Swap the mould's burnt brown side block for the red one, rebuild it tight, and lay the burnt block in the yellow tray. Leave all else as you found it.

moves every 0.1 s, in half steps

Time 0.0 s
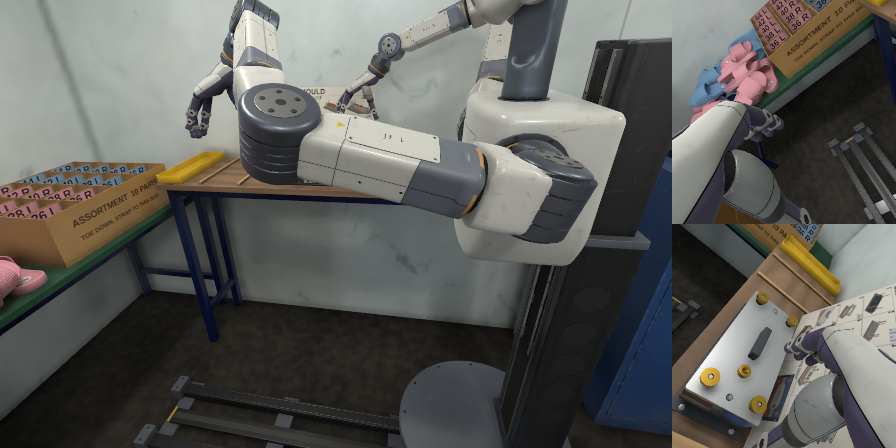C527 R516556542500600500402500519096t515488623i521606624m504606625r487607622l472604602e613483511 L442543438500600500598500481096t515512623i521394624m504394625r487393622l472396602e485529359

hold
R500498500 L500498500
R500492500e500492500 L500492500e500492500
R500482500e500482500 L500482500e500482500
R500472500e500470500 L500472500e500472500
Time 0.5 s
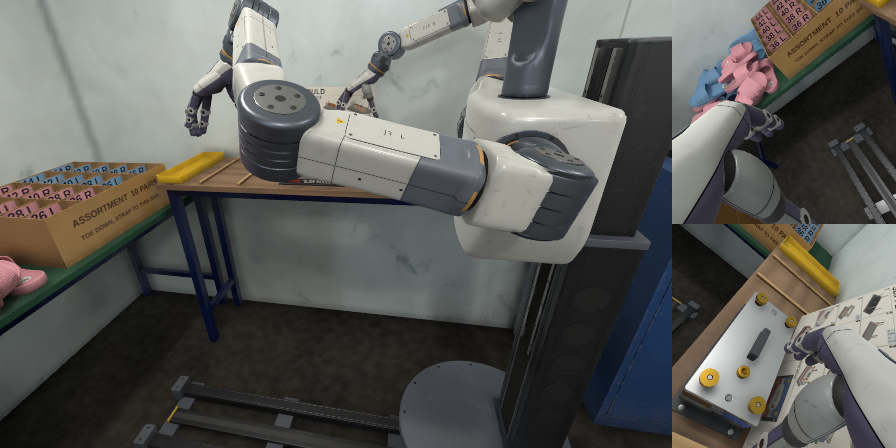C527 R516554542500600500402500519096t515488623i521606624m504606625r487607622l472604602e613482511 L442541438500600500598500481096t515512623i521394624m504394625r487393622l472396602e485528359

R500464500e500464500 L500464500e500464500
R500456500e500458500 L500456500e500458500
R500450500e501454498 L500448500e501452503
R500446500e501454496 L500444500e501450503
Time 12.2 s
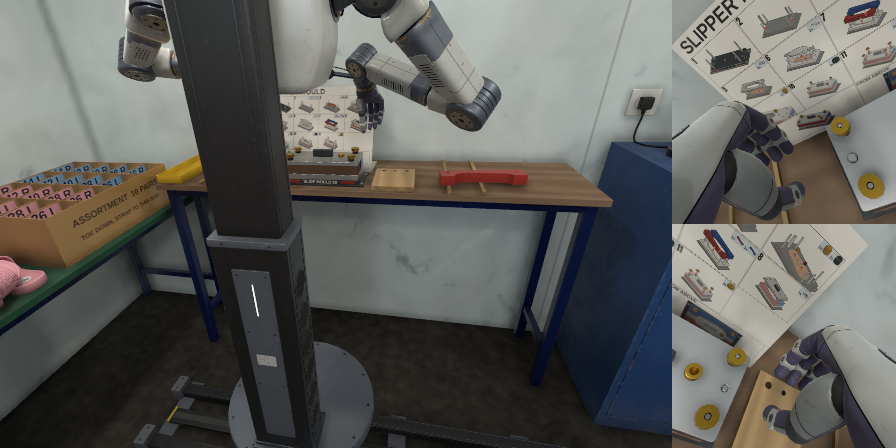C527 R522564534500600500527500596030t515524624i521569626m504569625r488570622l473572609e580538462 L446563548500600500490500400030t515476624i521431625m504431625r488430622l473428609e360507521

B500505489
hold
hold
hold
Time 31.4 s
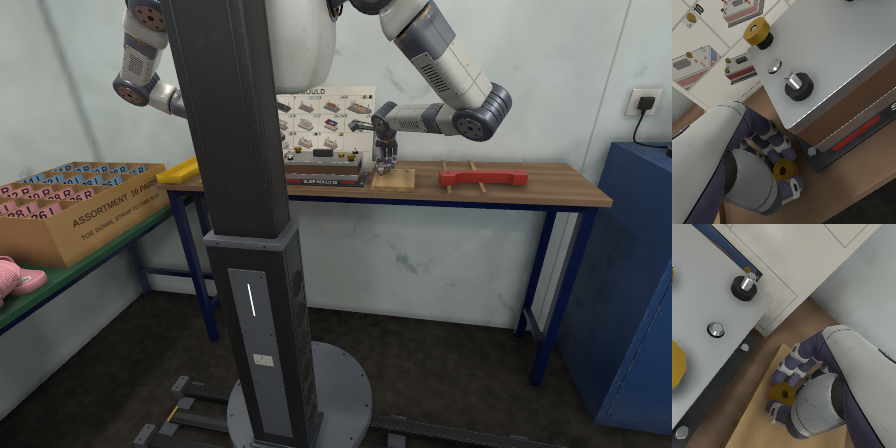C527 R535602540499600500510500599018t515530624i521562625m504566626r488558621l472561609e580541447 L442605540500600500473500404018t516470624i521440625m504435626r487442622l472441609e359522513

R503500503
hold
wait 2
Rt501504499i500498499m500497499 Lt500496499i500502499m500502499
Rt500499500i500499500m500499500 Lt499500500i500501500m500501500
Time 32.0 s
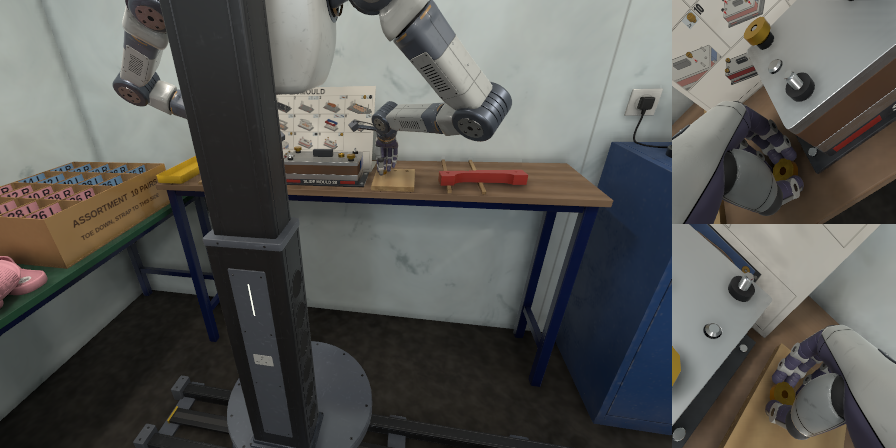C527 R536602540499600500510500599019t515530624i521562625m504566626r488558621l472561609e580541447 L441606540500600500473500404018t516470624i521440625m504435626r487442622l472441609e359522513

Rt500498500i500502500m500502500r500502500l500502500 Lt500502500i500498500m500498500r500498500l500498500
Rt500496500i500504500m500505500r500505500l500505500 Lt500504500i500496500m500496500r500495500l500495500
Rt500493500i500510500m500508500r500512500l501511500 Lt500507500i500489500m500492500r500486500l500490500
Rt500494500m500505500r500512500l500510500 Lm500495500r500488500l500490500
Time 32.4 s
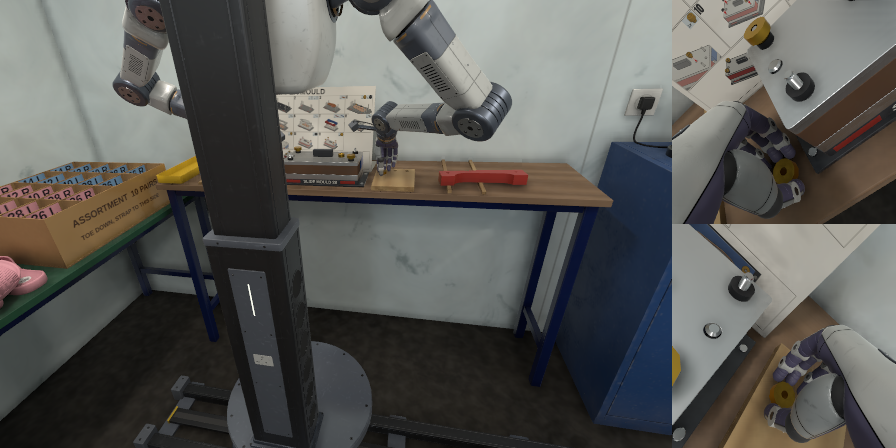C527 R536602540500600500510500599028t515525624i521567625m504571626r488564622l473566610e580541447 L441605540500600500473500404028t515475624i521434625m504430626r487436622l472435610e359522513

Rt500497500i500505500m500502500l500508500 Lt500503500r500492500l500490500
Rm500499500
Ll500497500
hold
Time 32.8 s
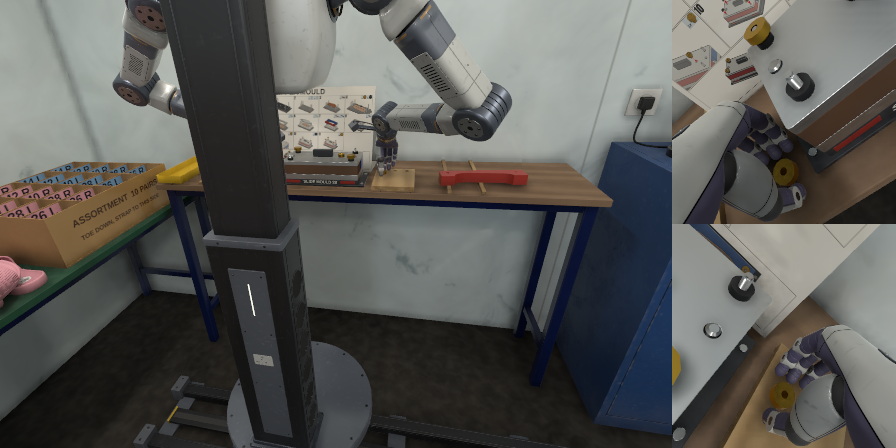C527 R536602540500600500510500599035t515522624i521572625m504572626r488572621l473574610e580541447 L441605540500600500473500404035t515478624i521428625m504428626r487428622l472425610e359522513

R500490500500498500500 L500488500500504500500
R500474500500492500500 L500468500500508500500
R500452500500484500500 L500442500500514500500
R501432498500478500500 L500420500500520500500e473448509
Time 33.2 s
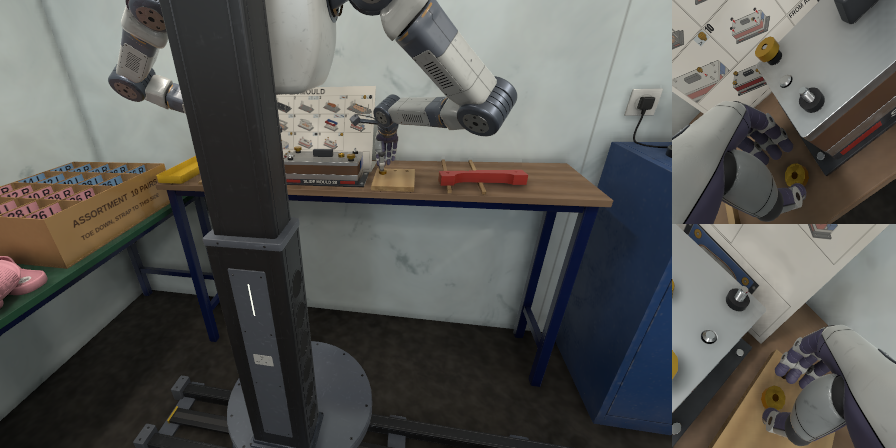C527 R536595540500600500503500600035t515522624i521572625m504572626r488572621l473574610e582538447 L441598540500600500466500406035t515478624i521428625m504428626r487428622l472426610e356518513

R498418499500474500500 L501404503500526500500e469434510
R494412498500472500500 L504396506500528500500e469430508
R480422491500470500500t501503500i500499500m500499500r500497500l500498500 L517408523500530500500t500497500i500501500m500502500r500502500l500503500
R460440481500468500500t501508499i500497500m500497499 L535434549500532500500t500492499i500504500m500503499
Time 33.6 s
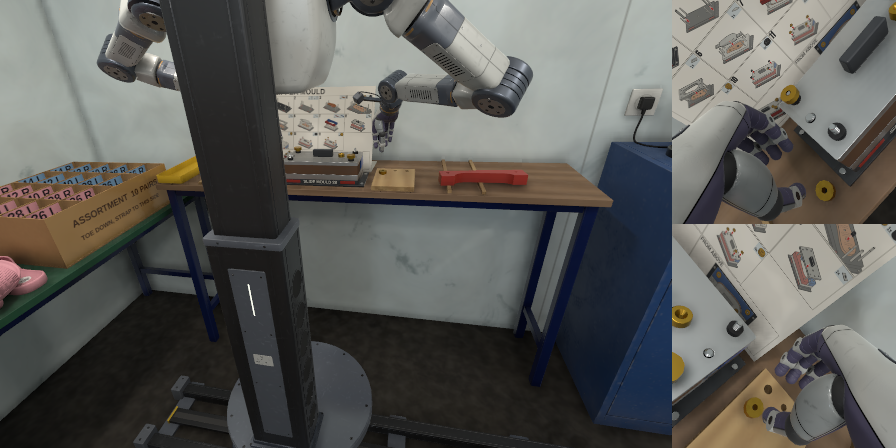C527 R533579539500600500483500599032t515523624i521571625m504571626r488571621l473573610e589529450 L443579543500600500448500414033t515477624i521429625m504429626r487429622l472427610e351506516

R439464474500466500500t500503500i500499500m500498500r500498500 L552464572498532499500t500497500i500501500m500502500
R426486469500468500500t500506499i500496499m500497499 L561486584498530499500t500493498i500504499m500503499
R424506468497472501500t500497500i500499500m499500500 L558504585500526500500t500503500i500501500m500501500e555486554
R436526472497478501500 L553520577500524500500e557494548
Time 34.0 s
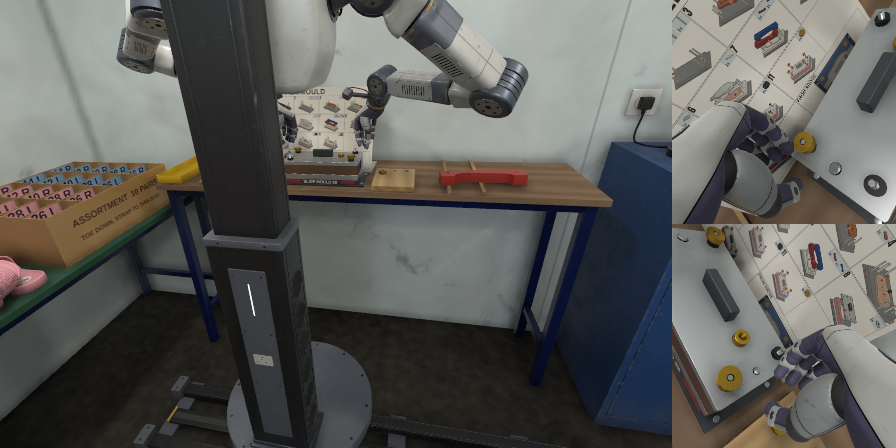C527 R519577533500600500463500593027t515527624i521568625m504569625r488570621l473572610e589530452 L455577559499600500432499426026t515473623i521432625m504432625r487430622l472428610e359501525

R460538481500486500500t500496501 L540532555501518498500i500499500m500499500e547504534
R481542489i500501500 L520540526t500502501i500499500e531516515
R493530495m501500500 L505534508
R498514499 L500520500502500501500
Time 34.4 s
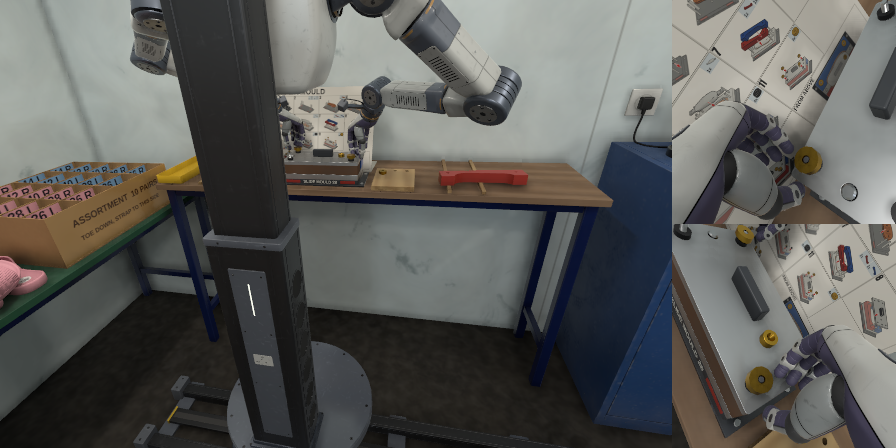C527 R515584531500600500459500591030t515524625i521569625m504569625r488570621l473572610e586533452 L459584564500600500428500430030t515476625i521431625m504431625r487430622l472428610e366503530

hold
hold
hold
R507500492 L513500505
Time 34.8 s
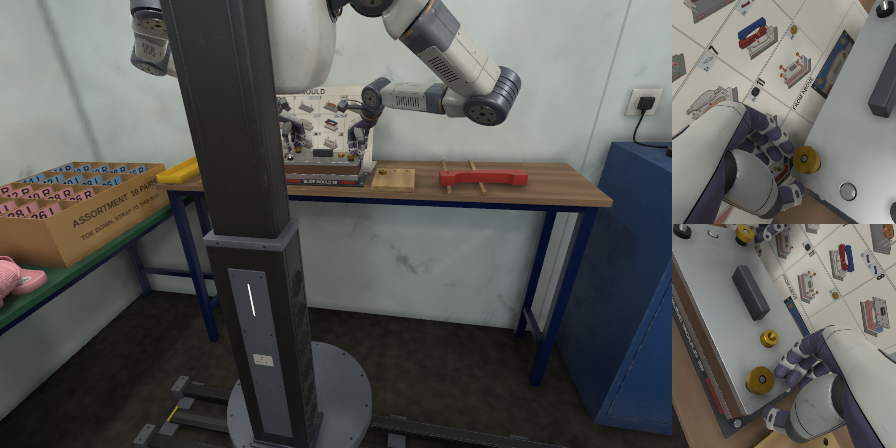C527 R515584531500600500459500591030t515524625i521570625m504569625r488570621l473572610e586533452 L459584564500600500428500431030t515476625i521431625m504431625r487430622l472428610e366504530

R505500481 L528500504
R479500469 L550500480
R449500460 L557500448
R424500457i500499500 L548498422t504496499
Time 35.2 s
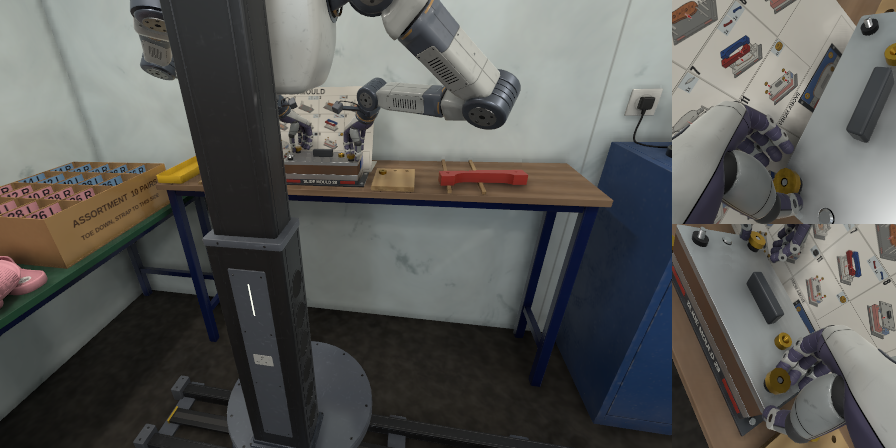C527 R510584526500600501460500592034t515524625i521574626m504573626r488570621l473572610e585535449 L468584559500600500428500431036t511482625i521431625m504431625r487430622l472428610e371507531

R421500465 L523496419t508489499e503522492
R451500501i500497500m500493499 L478498462t503496499e477498487
R489500541r501495499 L448498515t500499500
R538500560m500499500r500496499 L435500555
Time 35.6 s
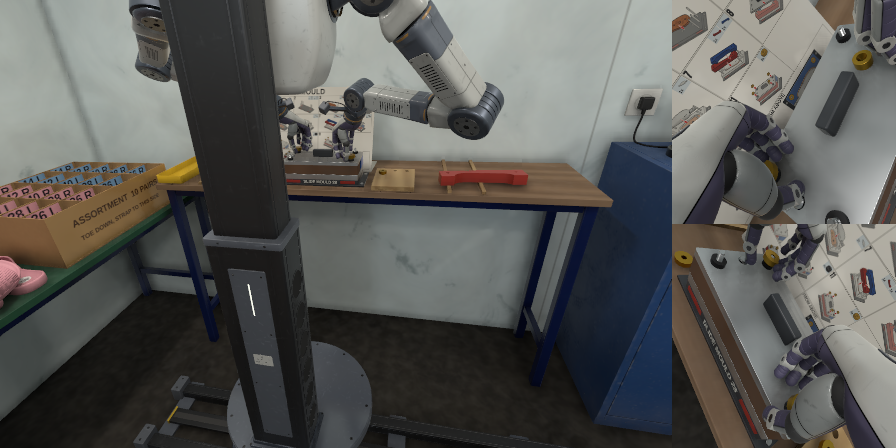C527 R503584527500600500459500591030t515524625i521569625m504569625r488570621l473572610e578541453 L464583554500600501428501431030t515475624i521431625m504429625r488424623l472428610e369508530

R567500550r500499500 L441504570r500506499
R572500513m500501500e549452484 L475504563r500505499
R559498483t494505499e546456468 L519502541i499504500m500503500r500501499
R506500460t496505499 L556500497i499503500m500501500
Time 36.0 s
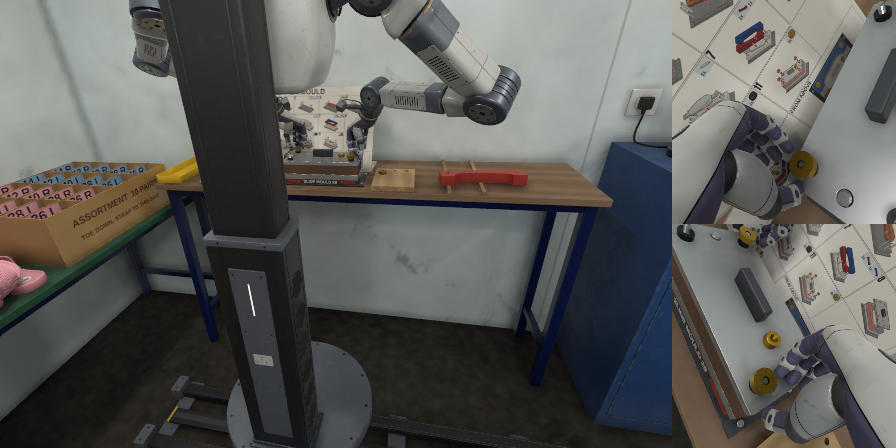C527 R515584529500600500459500591030t516523625i521569625m504570625r487569622l473572610e586533452 L462584564500600500428500431031t514476624i521430626m504431625r487431621l472428610e368504530

R459502453t499502500 L564498457i500501500r500499500
R426500458 L547498423t505497500e523526502
R421500465 L520498420t510490500
R451500501i500497499m501493498 L478500462t503496500
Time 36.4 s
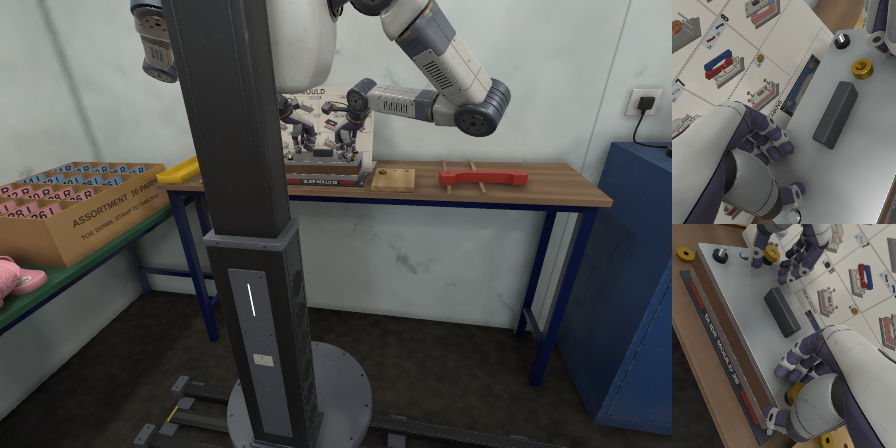C527 R503584523500600500459500591030t515525625i521569626m504571626r487574622l473572610e581539450 L469584551500600500428500431030t516476624i521431625m504431625r487430621l472428610e372509531

R489500541 L448498515t500499500
R536500560m500499500 L435498555
R565500549i500501500 L441502570r499506499
R572500513 L476504561r500505499
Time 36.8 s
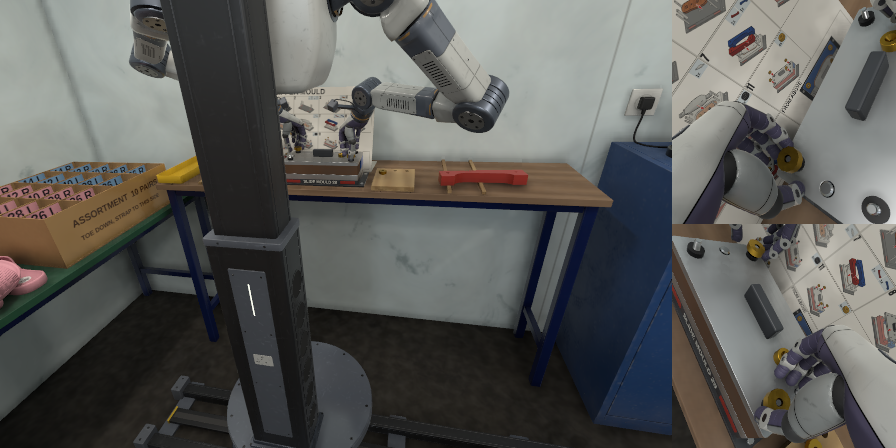C527 R510584531500600499459501591036t521518626i521569625m504569625r487570622l473572610e581538454 L459583561500600500428500431032t515475624i522427626m504430625r487430621l472428610e366505528

R559500483t494505499 L519502541r500501500e530490524
R506500460t496505499 L556500499
R459500453t499501499 L564498457
R427500456t499500500 L549498424
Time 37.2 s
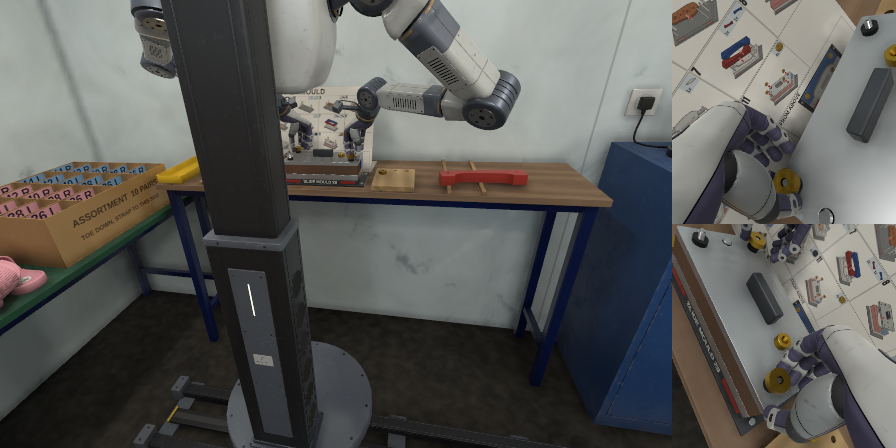C527 R510584526500600501460499591033t515525624i521575626m503572626r487570622l473572610e585535449 L468584559500600500428500431036t511482625i521431625m504431625r487430622l472428610e371506532

R421500465i501493500 L522496421t508490500
R451502501i500496500 L478498462t502496500
R489500541i500499500m501496499 L446498514t500499500
R538500560m500499500 L435500555e459464489
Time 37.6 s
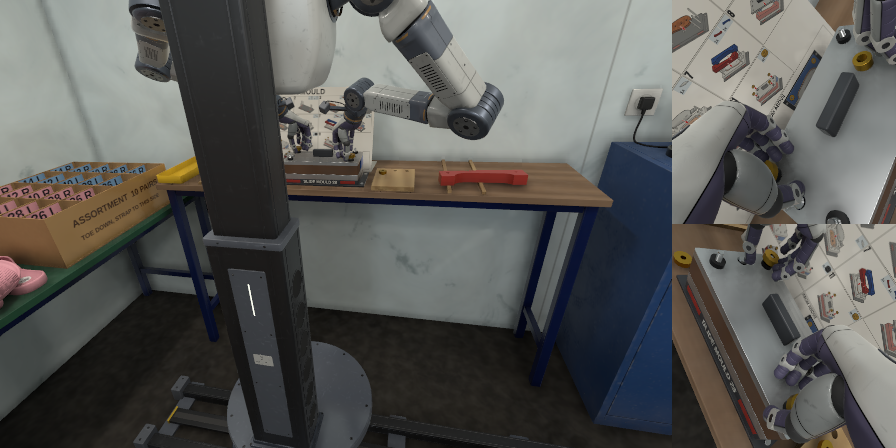C527 R504584528500600500459500591029t515524625i521569625m504569625r487570622l473572610e578541453 L464583554501600501428501431030t515475625i521431625m504429626r488424623l472428610e369508529

R565500549 L440504572
R570500513m500501500 L475504563r500505499
R559498483e544456467 L519502541r500501500
R507500458t497505499 L556500497
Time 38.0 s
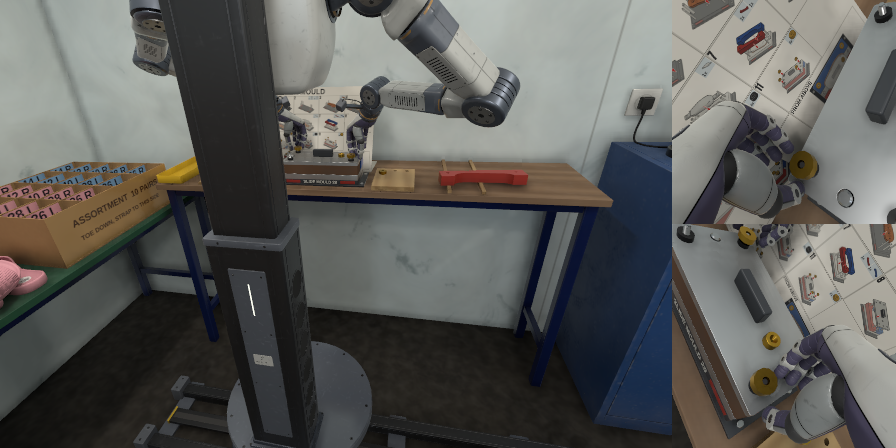C527 R515584529500600500459500591030t515524625i521569625m504569625r487570622l473572610e585534451 L462583564500600500428500431030t514476625i521431625m504431625r487431622l472428610e368504531

R459502453t500501500 L565500456
R427500456 L548500422
R419500464 L522496421t510490499
R451500501m501493499 L477498464t503496499e475498487
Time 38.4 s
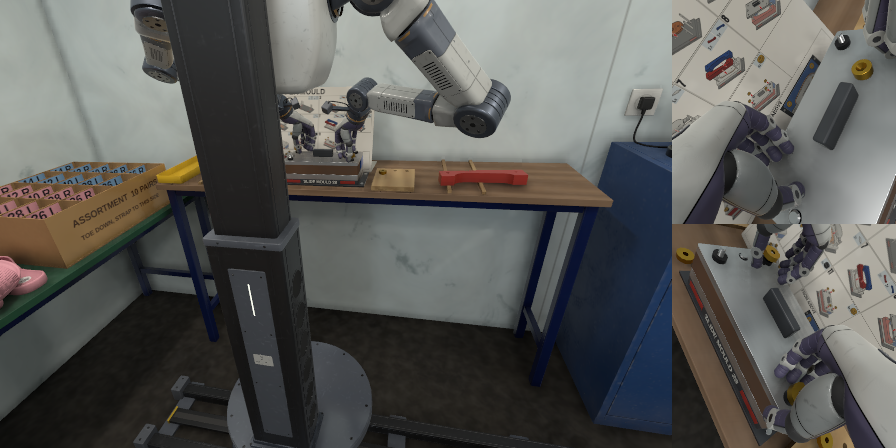C527 R503583523500600500459500591031t515524625i521569625m504571626r487574622l473572610e581539450 L469583551500600500428500431029t516475624i521431625m504431625r487431622l472428610e372509531

R488500540m500496499 L448498515t500499500
R538500560m500499500r501496499 L435500555t499501500
R567502550r500499500 L440504572
R572502513 L475504563r500504499
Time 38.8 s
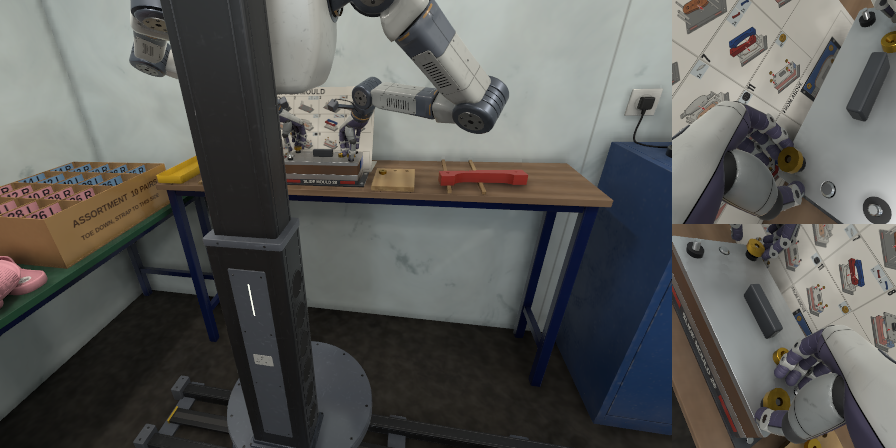C527 R510584531500600499459501591036t520518626i521569625m504569625r488569622l473572610e581538454 L459583561500600501428500431032t515476624i522427626m504430625r487430622l472428610e366504529

R559498483r500501500 L519502541
R506500460t496505499 L556498497
R459500453t499502499 L565498456e541520517
R427500456 L550498422r500499500
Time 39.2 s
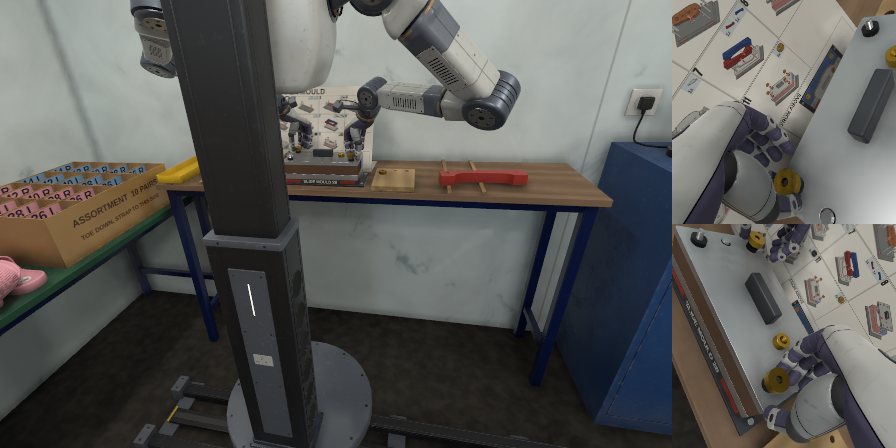C527 R510583526500600501460499591033t514525624i521574626m504572626r488570621l473572610e585535449 L468583559500600500428500431036t511482624i521431625m504431625r487431621l472428610e371506532

R420500462t501500500 L523498419t509490500
R449500501 L475500463t503496500
R489500541m500496498r501495499 L447498517t500499500
R536500560m500499499r500496500 L435500555
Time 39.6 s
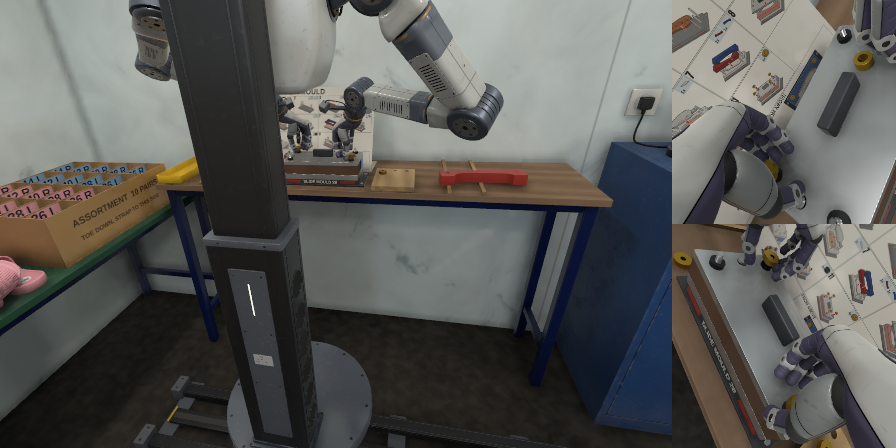C527 R504583528500600500459500591029t515525624i521569625m504569625r488570621l473572610e578541453 L464583554501600501428501431030t516475624i521431625m504429626r488424622l472428610e369507530

R565502549r500499500 L441504570r499506499e470466494
R572500513m500501501 L476504561r500504499e501476509
R561498484t494504499 L519500541m500503499r500501500
R506500460t495505499 L556498497
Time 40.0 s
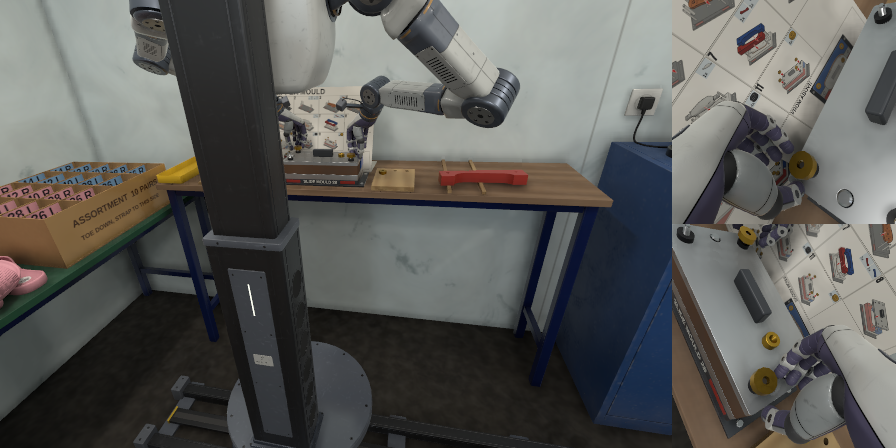C527 R515583529500600500459500591030t516524624i521569625m504570626r488569621l473572610e585534451 L462583564500600500428500431031t514476624i521431625m504431625r487430621l472428610e368503531

R459502453t498501500 L563500457
R427500456t499500500e467538503 L549498424
R421500465 L522496421t509490500
R450500503t501500500i500496499m501493498 L477498464t503496500e475500487
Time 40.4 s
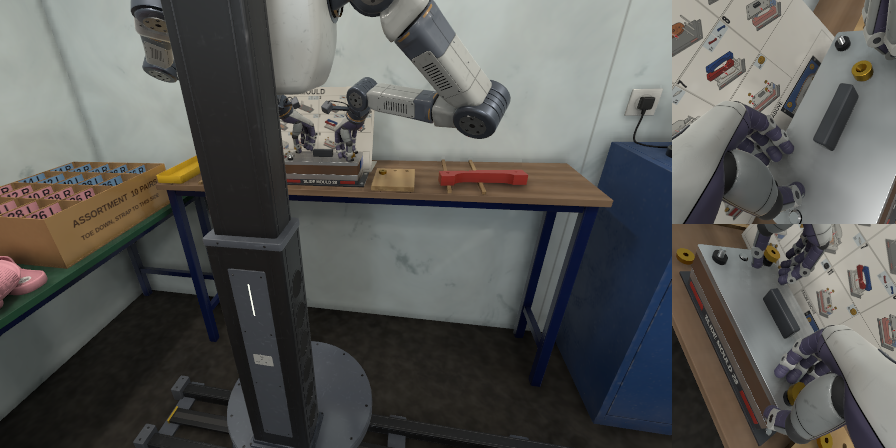C527 R503583523500600500459500591030t514524624i521569625m504571626r487574622l473572610e580540450 L469583551500600500428500431030t516476624i521431625m504431625r487430621l472428610e372508531

R489500541i500499500 L447500517t500499500e461476486
R536500558r500497499 L435500555
R565500549i500501500r500499500 L441504570r500506499
R572502513 L476504561m499505499
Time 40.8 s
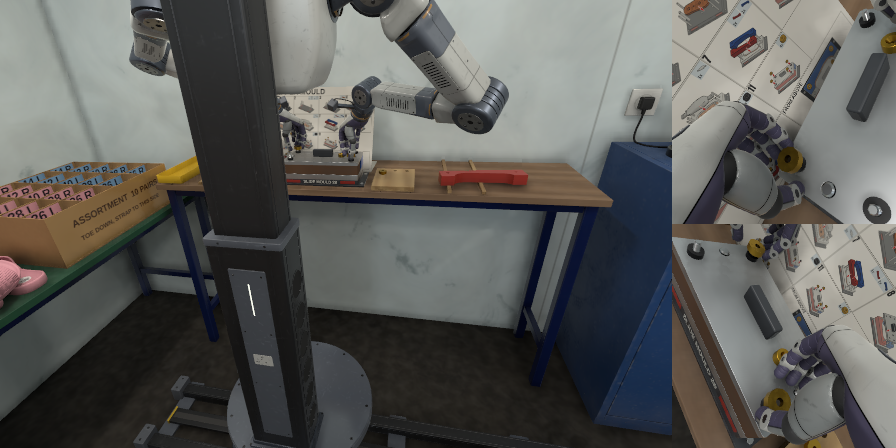C527 R510583531500600499459501591036t521518625i521569625m504569625r487569621l473572610e581538454 L459583561500600500428500431032t515475624i522427626m504430625r488430622l472428610e366504529

R561498484 L519502541m500503500r500501500
R507500458t496505499 L556500497
R459500453t499501500 L563500457m500500501e541524515
R426500458 L547498423m500499500e522524504
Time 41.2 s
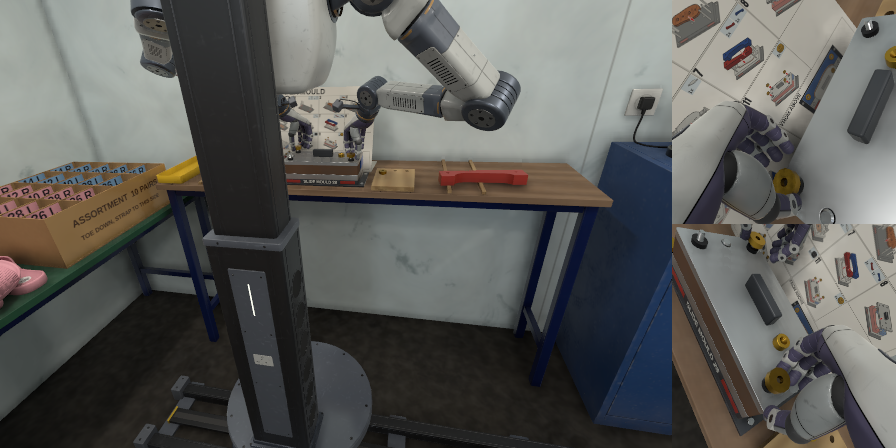C527 R510583526500600501460499591034t515524624i521575626m503572626r488569622l473572610e584535449 L468583559500600500428500431036t511482625i521431625m504431626r487431622l472428610e371505532

R421502465i501493499 L522496421t510490500
R449502501i500496500 L478498462t503496500
R489500541i500499500 L448498515t500499500
R536500560 L435500555
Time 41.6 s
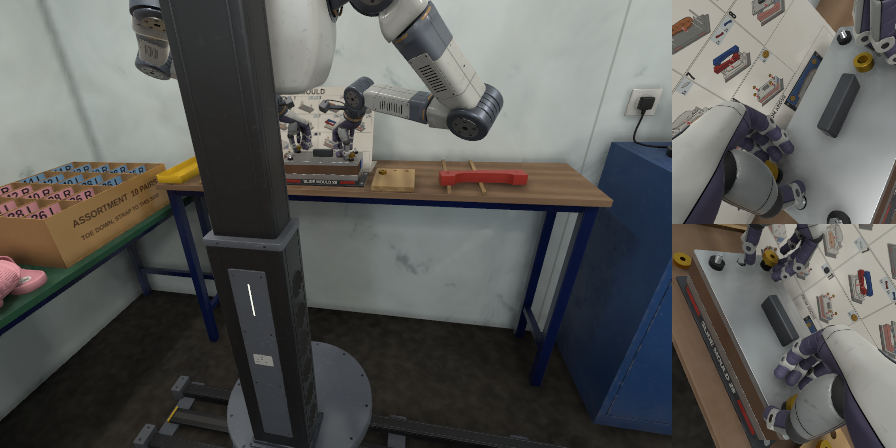C527 R504583528500600500459500591029t515524624i521569625m504569625r487570622l473572610e578541453 L464582554500600501428501431030t516475625i521431625m504429626r488424623l472428610e369507530

R563500550 L437504569t499501500
R551500529 L455504548m499506499r500504499
R528498517t494506499 L475502521r500501500
Rt495509498 Li499506499
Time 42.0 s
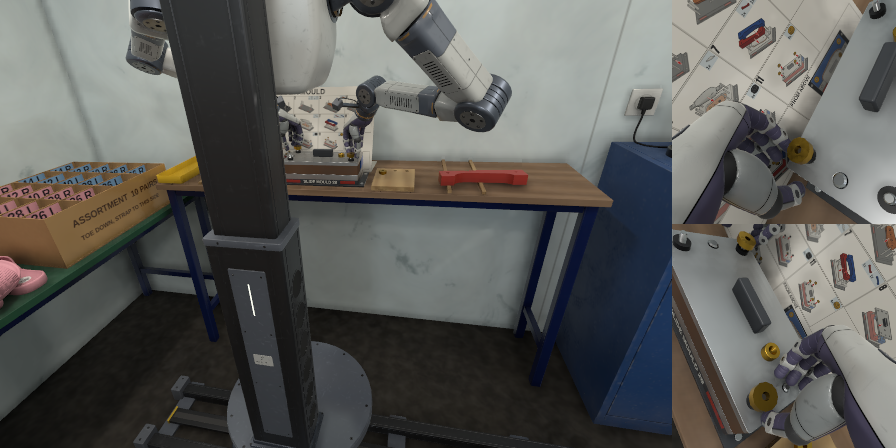C527 R512583533500600500459500591033t514521625i521569625m504569625r488569622l473572610e582537454 L457583562500600500428500431031t515476625i521429626m504431625r488431622l472428610e364503528

Rt498508498 Li499505499
hold
Rt501505500
Rt502504500
R497500497t503503500 L501502498
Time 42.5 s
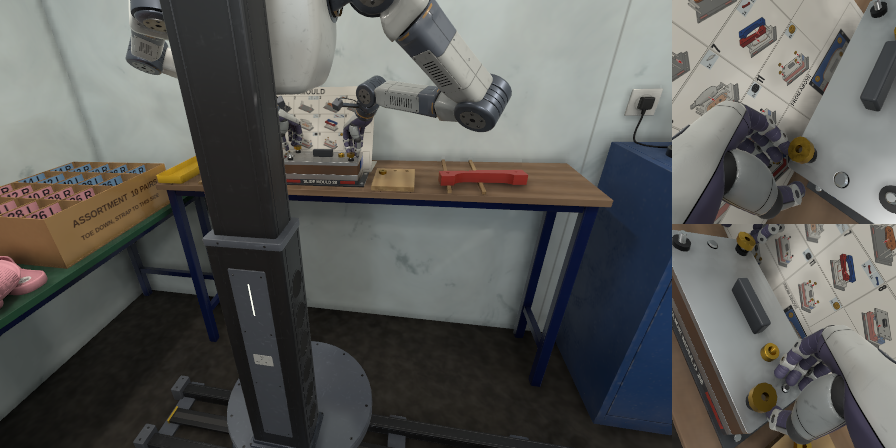C527 R512583533500600500459500591028t512526624i521569625m504569625r488569622l473572610e582537454 L457583562500600500428500430030t515476625i520431625m504431625r488431622l472428610e364503528

hold
Rt504502500 Li501502500
hold
Rt505501500 Li501501500
hold
R508500490t506501500 L511500504
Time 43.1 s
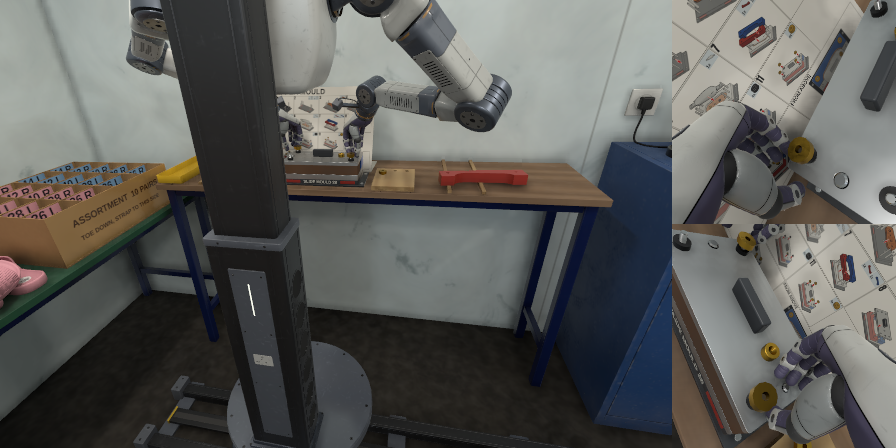C527 R512583533500600500459500591028t513525624i521569625m504569625r488569622l473572610e582537454 L457583562500600500428500430029t515476625i521432625m504431625r488431622l472428610e364503528

R527500474 L532500518e532498522
R519500460 L552500508e547504528
R482500455t500499500 L565498475i500499500
R442502455t498498500 L556498439
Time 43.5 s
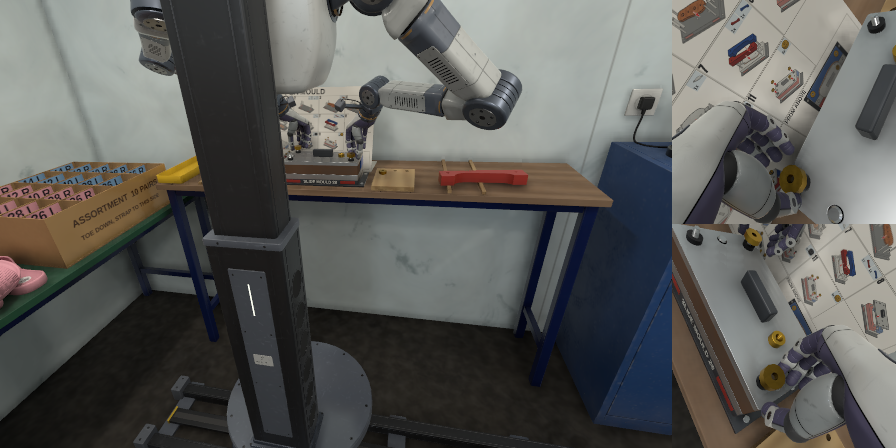C527 R512583526500600501460499591031t518526624i521576626m504569625r488569622l473572610e585535449 L466583560499600500428499430038t509484625i521432625m504431625r488431622l472428610e371504532

R416502457t497498500 L537498416t508492500
R433502480i500493499 L496498441
R467500522i500498500 L460498488t501498500
R514500554i500500501 L440498538e458470487
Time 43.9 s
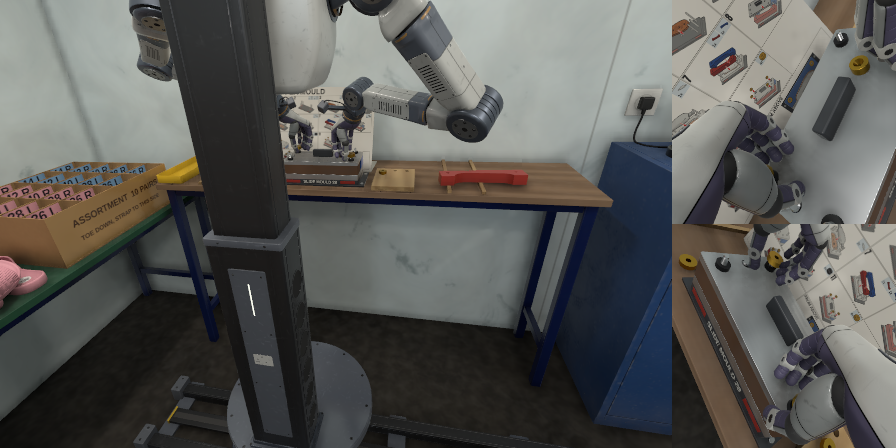C527 R502583526500600500459500591029t515524624i521568625m504569625r487570622l473572610e577542451 L466582552500600501428501431029t515475625i521431625m504431625r488425623l472428610e370507530

R555500558i500501500e528470523 L434502565e461462490
R573502533 L456504569e483470500
R569500497 L497504554r500502499
R534498470t494507499 L537502520
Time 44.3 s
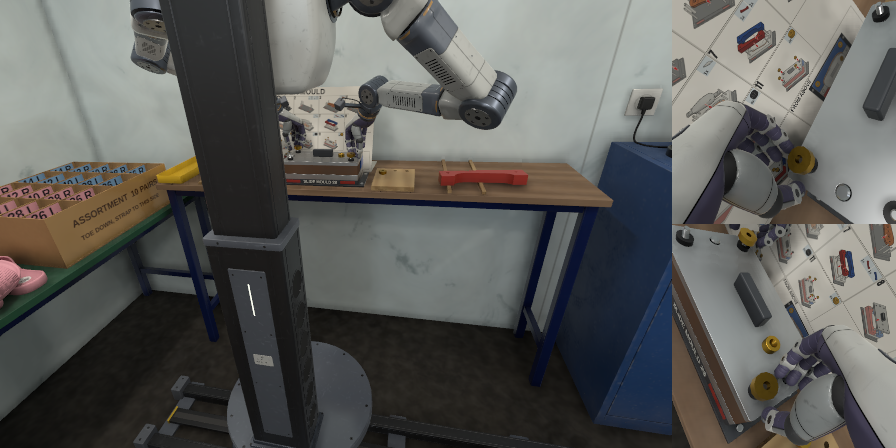C527 R514583530500600500459500591031t515523624i521569625m504569625r488569622l473572610e584536452 L461583564500600500428500431029t515475625i521431625m504431626r488431621l472428610e367502530

R481500453t499502500 L564498476
R440500455 L557498438
R420502458 L539496416e514528497
R437502481i500494499 L498498442t503495499e489510490
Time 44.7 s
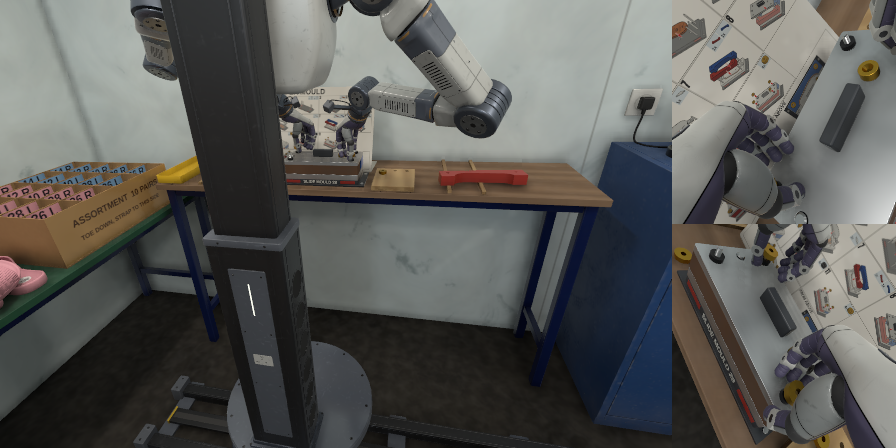C527 R504583523500600501459499591031t515524624i521570625m504571625r487575622l473572610e581539449 L470583552500600500428500431030t515476625i521431625m504431625r488431621l472428610e373507532

R470502523i500499500m500495499 L461498490t501499500
R516500555m500499500 L440500538
R555500558 L434502563
R571500532 L457506565m500503499
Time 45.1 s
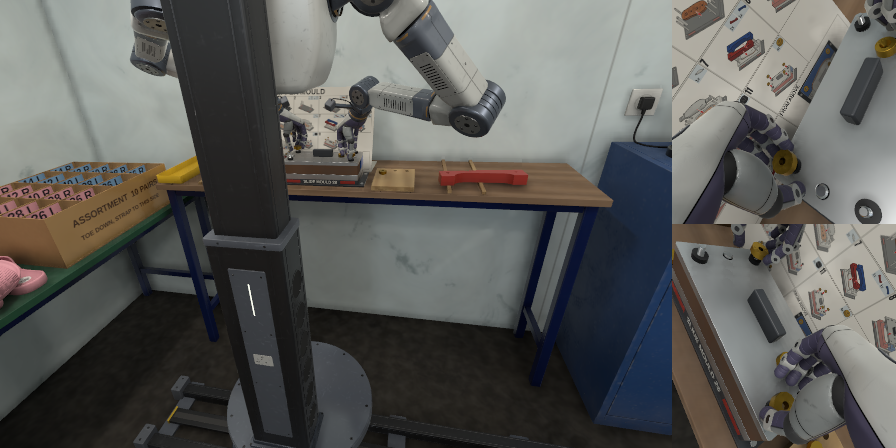C527 R508583531500600499459501591035t519518625i521569625m504569625r488570622l473572610e579540454 L460582559500600501428501431033t515476625i522426626m504429626r488430621l472428610e366504529

R568498495 L501504551
R531500469t497507499 L543502518e542502526
R480502455t499502500 L564498476
R442500455 L556498439t500499499
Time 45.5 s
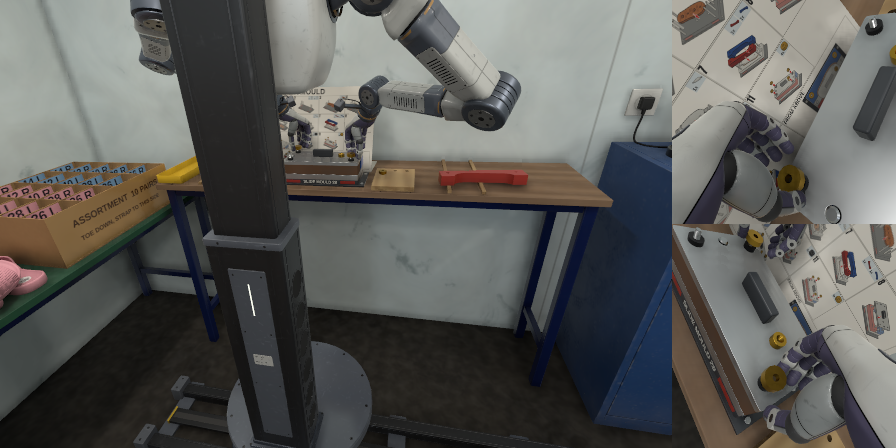C527 R511583526500600501459499591033t515525624i521575626m504570625r488569622l473572610e584536448 L467583560500600500428500431036t514482625i521431625m504431625r488430621l472428610e371503533

R420502456 L536498419t503491499
R435502481i500493499 L496500441
R470502523i500498500m501494499 L459498489t500499500
R510498544m500499500 L452498532
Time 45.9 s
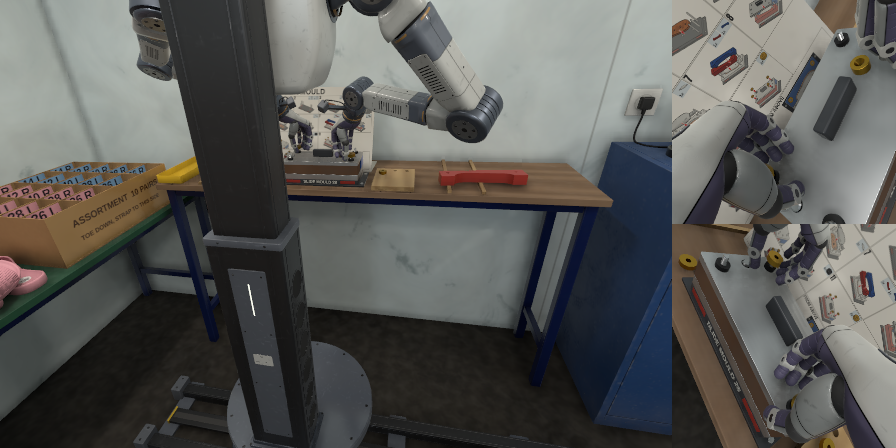C527 R502583526500600500459500591029t515524625i521568625m504569625r487570622l473572610e577542451 L465582552500600501428501431029t515475624i521431625m504431625r488424622l472428610e370507531

R538496529i500501500 L474498548r500503500e489474502
R542496507 L495498538r500506499
R525496496 L501496520
hold
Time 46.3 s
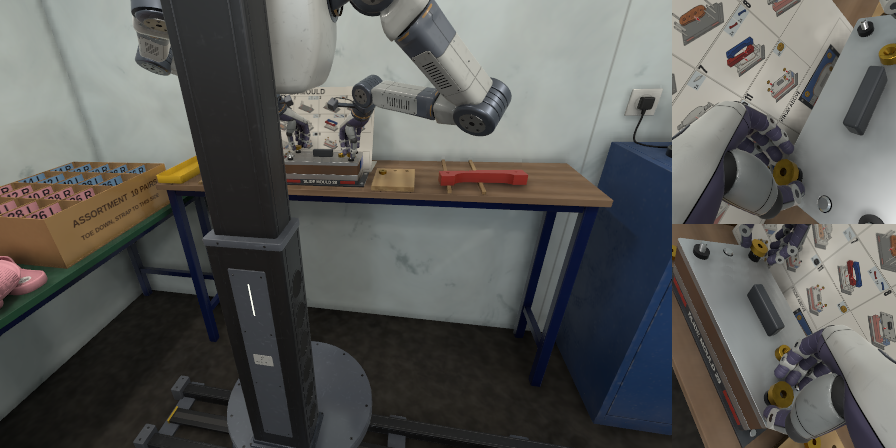C527 R509582528500600500459500591029t515524625i521569625m504569625r488569622l473572610e581539451 L464582559500600500428500431029t515475624i521431625m504431625r487430621l472428610e369503531

hold
Rt500506500i500490500m500495500r500495500l500490500 Lt500495500i500510500m500505500r500510500l500505500
hold
Rt500506500i500495500m500495500r500495500l500495499 Lt500495500i500506500m500505500r500505500l500505500
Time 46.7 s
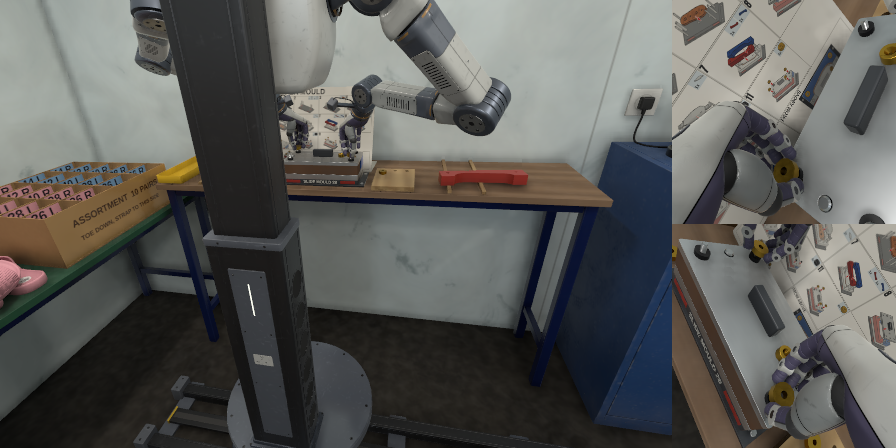C527 R508582528500600500459500591021t515528625i521562626m504565626r488565622l472564610e581539451 L464582559500600500428500430020t515472625i521439626m504435625r487439621l472433610e369503531

Rt500502500m500499500r500493500l500496499 Lt500501500i500502500r500502500l500506500
Rt501507498i500497499m500498499l500497500 Lt500495498i499503499m500501499r500503500l500507500
Rt501512496i499494498m500497498 Lt501489497i499505498m500502499
Rt501510497 Lt501484496i499507498m500503499
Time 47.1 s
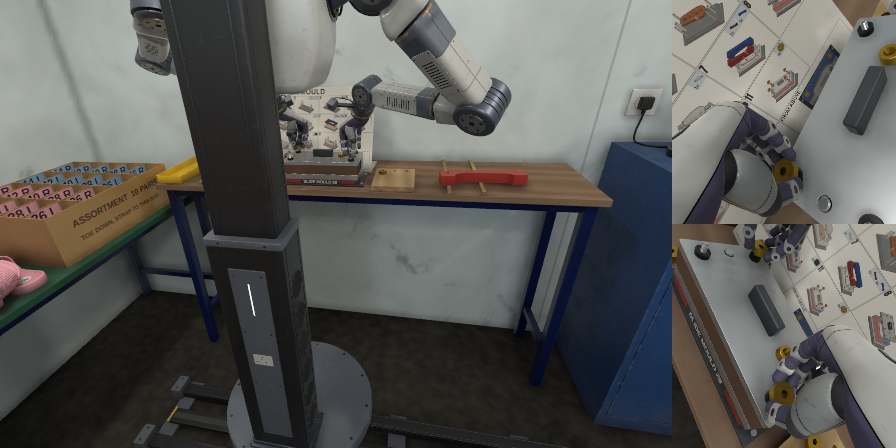C527 R508582528500600500459500591019t515530624i521562625m504565625r488559622l472561609e581539451 L464582559500600500428500430018t515471624i521440625m504435625r487442621l472440610e369503531

Rt501510497i500493498m500495498r500498500l500498500 Lt501486497i500507498m500504499
R502500501500492500500 L502500501500492500500i500508497m500505498r500501500l500501500
R503500499500476500500l500499500 L501500503500476500500
R503496499500464500500t501511498 L502496501500464500500m501506498
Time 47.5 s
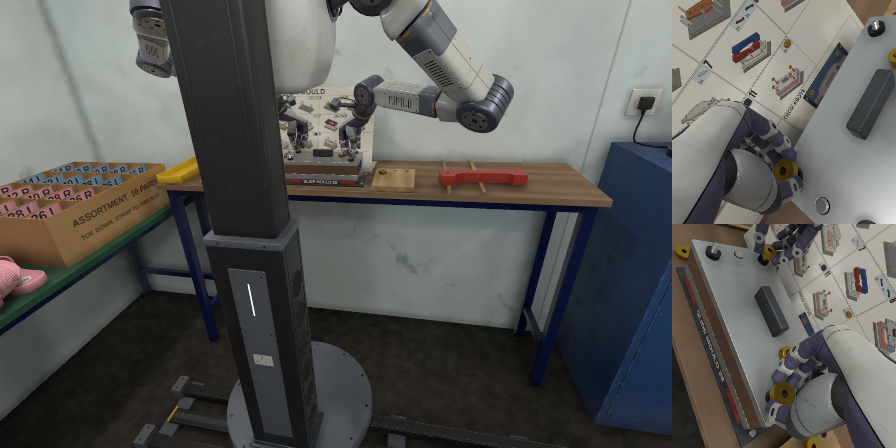C527 R508582527500600500450500587018t515530624i522562625m503565625r488557622l472559609e582537451 L464582559500600500435500424017t515470624i521440625m503435625r487443621l472441610e369505531

R502490501500458500500m501495499 L502492501500458500500i499507498
R504482499500468500500t501512497i499493498 L502484501500466500500
R504468499t501514496i499492498m501494498 L502476501500482500500
R519468494500504500500 L489472500500494500500e490482503
